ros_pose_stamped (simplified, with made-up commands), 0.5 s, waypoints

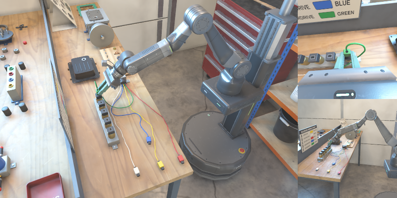R 808 -184 106, 72 -7 -69, -10 -99 0, 19. Base. Camera 993 684 932, -33 -61 -72, -88 47 1
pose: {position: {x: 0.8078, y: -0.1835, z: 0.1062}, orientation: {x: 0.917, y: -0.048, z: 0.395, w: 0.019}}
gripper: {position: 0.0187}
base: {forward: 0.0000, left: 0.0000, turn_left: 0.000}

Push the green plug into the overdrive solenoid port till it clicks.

pose: {position: {x: 0.8083, y: -0.1839, z: 0.0998}, orientation: {x: 0.922, y: -0.052, z: 0.384, w: 0.019}}
gripper: {position: 0.0003}
base: {forward: -0.0001, left: -0.0004, turn_left: 0.000}
